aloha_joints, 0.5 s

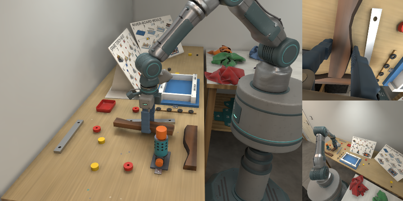R joints -30 45 89 -5 48 -139, 560 291 44, -1 -8 -100, -12 -99 8, 51. Torso joints 165. Base. Camera 445 1123 598, 11 -87 -48, -99 -13 0
[-0.529, 0.791, 1.557, -0.090, 0.838, -2.426, 0.57, 0.165, 0.000, 0.000, 0.000]

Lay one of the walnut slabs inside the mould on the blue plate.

[-0.387, 0.607, 1.792, -0.070, 0.807, -2.159, 0.46, 0.165, 0.000, 0.000, 0.000]
